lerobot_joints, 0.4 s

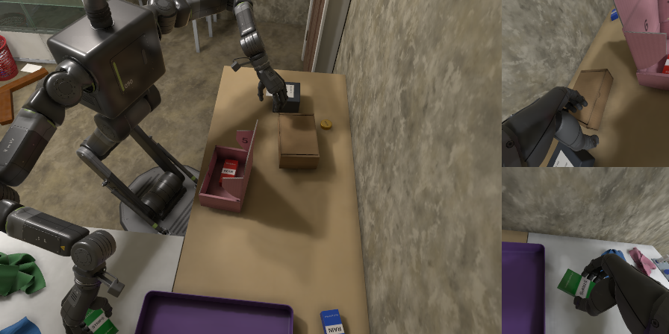R joints 38 76 -38 91 41 -94 114, 416 -617 138, 19 -3 -98, -20 -98 -1, 40, tips 15 18 124, 21 73 126, 4 74 125, -13 74 122, -27 70 109. L joints 68 72 -74 125 55 -60 44, 427 266 152, 0 1 -100, -97 24 0, 62, tips 15 -8 125, 21 -86 126, 4 -86 126, -12 -86 122, -28 -88 109. Torso joints 321. Base. Camera 825 -597 1053, -28 51 -81, 87 49 1
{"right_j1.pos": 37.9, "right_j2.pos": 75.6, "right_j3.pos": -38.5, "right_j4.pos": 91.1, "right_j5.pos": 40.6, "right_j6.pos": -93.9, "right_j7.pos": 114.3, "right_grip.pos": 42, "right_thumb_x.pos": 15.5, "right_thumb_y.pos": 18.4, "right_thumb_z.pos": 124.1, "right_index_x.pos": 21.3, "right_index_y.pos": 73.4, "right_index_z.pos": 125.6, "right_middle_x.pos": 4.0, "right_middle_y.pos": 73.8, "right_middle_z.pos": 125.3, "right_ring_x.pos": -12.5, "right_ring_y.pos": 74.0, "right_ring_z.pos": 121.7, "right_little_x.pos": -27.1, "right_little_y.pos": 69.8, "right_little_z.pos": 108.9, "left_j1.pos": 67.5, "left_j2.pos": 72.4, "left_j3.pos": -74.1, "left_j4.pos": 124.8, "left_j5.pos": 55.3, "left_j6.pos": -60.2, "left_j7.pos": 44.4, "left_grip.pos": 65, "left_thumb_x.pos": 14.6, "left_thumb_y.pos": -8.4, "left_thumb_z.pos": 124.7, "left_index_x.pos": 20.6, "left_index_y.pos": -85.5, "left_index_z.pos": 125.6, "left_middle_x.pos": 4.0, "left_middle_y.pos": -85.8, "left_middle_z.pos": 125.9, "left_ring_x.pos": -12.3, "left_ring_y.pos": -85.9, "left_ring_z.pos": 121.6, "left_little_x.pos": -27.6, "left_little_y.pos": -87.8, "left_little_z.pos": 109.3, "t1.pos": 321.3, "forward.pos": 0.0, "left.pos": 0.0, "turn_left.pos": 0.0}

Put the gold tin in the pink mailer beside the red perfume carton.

{"right_j1.pos": 37.9, "right_j2.pos": 75.6, "right_j3.pos": -38.5, "right_j4.pos": 91.1, "right_j5.pos": 40.6, "right_j6.pos": -94.0, "right_j7.pos": 114.2, "right_grip.pos": 27, "right_thumb_x.pos": 15.6, "right_thumb_y.pos": 28.9, "right_thumb_z.pos": 122.7, "right_index_x.pos": 21.1, "right_index_y.pos": 66.1, "right_index_z.pos": 124.4, "right_middle_x.pos": 4.0, "right_middle_y.pos": 70.7, "right_middle_z.pos": 124.7, "right_ring_x.pos": -12.4, "right_ring_y.pos": 72.8, "right_ring_z.pos": 121.9, "right_little_x.pos": -27.2, "right_little_y.pos": 69.6, "right_little_z.pos": 108.9, "left_j1.pos": 67.6, "left_j2.pos": 71.6, "left_j3.pos": -73.9, "left_j4.pos": 119.2, "left_j5.pos": 57.9, "left_j6.pos": -57.9, "left_j7.pos": 39.5, "left_grip.pos": 65, "left_thumb_x.pos": 14.6, "left_thumb_y.pos": -8.7, "left_thumb_z.pos": 124.7, "left_index_x.pos": 20.6, "left_index_y.pos": -85.7, "left_index_z.pos": 125.6, "left_middle_x.pos": 4.0, "left_middle_y.pos": -86.0, "left_middle_z.pos": 126.0, "left_ring_x.pos": -12.3, "left_ring_y.pos": -86.1, "left_ring_z.pos": 121.6, "left_little_x.pos": -27.6, "left_little_y.pos": -87.8, "left_little_z.pos": 109.3, "t1.pos": 321.3, "forward.pos": 0.0, "left.pos": 0.1, "turn_left.pos": 0.0}
